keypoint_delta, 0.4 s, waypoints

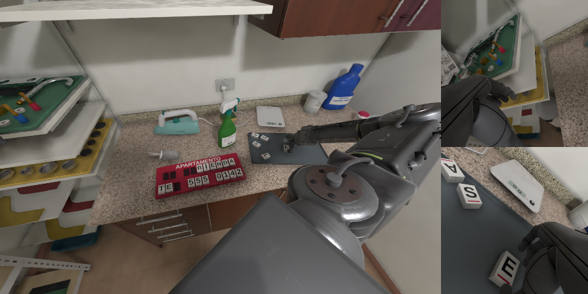R 359 592 528, -1 100 0, 15 0 99, 32, tips 12 8 91, 13 70 92, 5 36 62, -8 34 56, -18 33 50. L -450 229 183, 0 100 0, 66 0 -75, 81, tips 13 10 103, 18 -89 104, 3 -90 105, -11 -90 102, -24 -88 86. Base. Head -41 48. Camera 1525, 0 75 67, 100 0 0

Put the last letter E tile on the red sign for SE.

R498506499502501506501500496t501505499i501495499m500500500l500500500 L500500500 B500500500 E501500
